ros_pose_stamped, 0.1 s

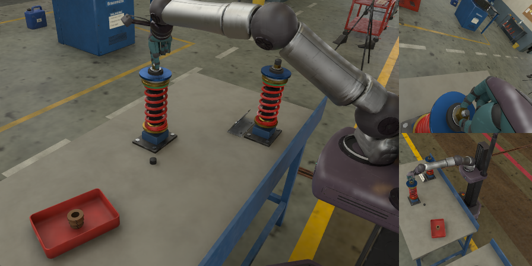R 755 11 1049, 1 0 -100, 68 -74 1, 6, tips 8 32 123, 17 61 125, 7 45 63, -10 43 56, -22 42 51. Base. Camera 65 869 1502, 42 -72 -55, -84 -54 7
pose: {position: {x: 0.7555, y: 0.0113, z: 1.0487}, orientation: {x: 0.932, y: 0.364, z: 0.004, w: 0.002}}
gripper: {position: 0.0059}
thumb: {thumb_x: 0.0079, thumb_y: 0.0323, thumb_z: 0.1231}
index: {index_x: 0.0174, index_y: 0.0609, index_z: 0.1251}
middle: {middle_x: 0.0066, middle_y: 0.0455, middle_z: 0.0627}
ring: {ring_x: -0.0099, ring_y: 0.0431, ring_z: 0.0556}
little: {little_x: -0.0218, little_y: 0.0416, little_z: 0.0507}
base: {forward: 0.0000, left: 0.0000, turn_left: 0.000}

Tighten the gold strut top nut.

pose: {position: {x: 0.7550, y: 0.0115, z: 1.0488}, orientation: {x: 0.933, y: 0.361, z: 0.003, w: 0.001}}
gripper: {position: 0.0000}
thumb: {thumb_x: 0.0078, thumb_y: 0.0312, thumb_z: 0.1231}
index: {index_x: 0.0174, index_y: 0.0619, index_z: 0.1251}
middle: {middle_x: 0.0066, middle_y: 0.0455, middle_z: 0.0626}
ring: {ring_x: -0.0102, ring_y: 0.0425, ring_z: 0.0557}
little: {little_x: -0.0212, little_y: 0.0411, little_z: 0.0511}
base: {forward: 0.0001, left: 0.0001, turn_left: 0.000}
